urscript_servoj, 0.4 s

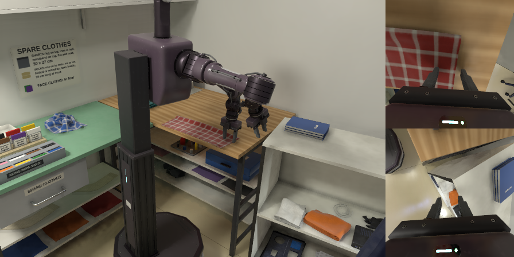R joints 62 88 -83 130 -52 -29 31, 411 -320 971, 42 0 -91, 91 1 42, 40. L joints 74 -10 -113 59 -66 -3 -7, 440 -82 826, -1 3 -100, 20 -98 -3, 54. Torso joints 821. Base. Camera -736 -1204 1661, 57 70 -43, 78 -62 2
servoj([1.0873, 1.5387, -1.4556, 2.2707, -0.9105, -0.5090, 0.5420]) # right
rq_move(163) # right
servoj([1.2964, -0.1819, -1.9809, 1.0241, -1.1587, -0.0557, -0.1164]) # left
rq_move(130) # left
set_torso([0.821])
set_base([0.000, 0.000, 0.0000])

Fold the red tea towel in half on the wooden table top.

servoj([1.2703, -0.1979, -1.9997, 0.9832, -1.1357, -0.0567, -0.1371]) # left
rq_move(139) # left
set_base([0.000, 0.000, -0.0001])
